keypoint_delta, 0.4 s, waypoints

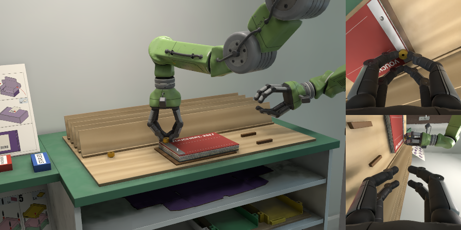R 284 326 1348, -96 21 -17, -20 -98 -9, 19, tips 18 -17 147, 18 17 147, -18 17 147, -18 -18 147. L -30 381 1202, 0 100 0, -100 0 10, 13, tips 18 14 146, 18 -16 146, -18 -4 146, -18 6 146. Base. Camera 1257, -1 25 97, 100 3 0

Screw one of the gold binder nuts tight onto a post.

R500500499498495500500504501t500501499i500500500m500499499r500500500 L515500489522500514476500486t500484492i500524489m500524486r500476486 B500500500
